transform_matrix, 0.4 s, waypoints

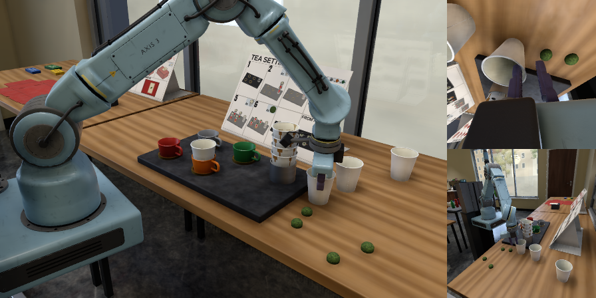R 594 -227 56, 10 8 -99, -78 -62 -13, 22. Base. Camera -80 -750 505, 54 74 -41, 80 -59 -1
matrix: 0.620 -0.778 0.101 0.594 -0.784 -0.615 0.080 -0.227 0.000 -0.128 -0.992 0.056; gripper: 0.022
base: 0.000 0.000 0.000

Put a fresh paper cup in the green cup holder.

matrix: 0.620 -0.779 0.097 0.593 -0.785 -0.615 0.082 -0.228 -0.004 -0.127 -0.992 0.052; gripper: 0.000
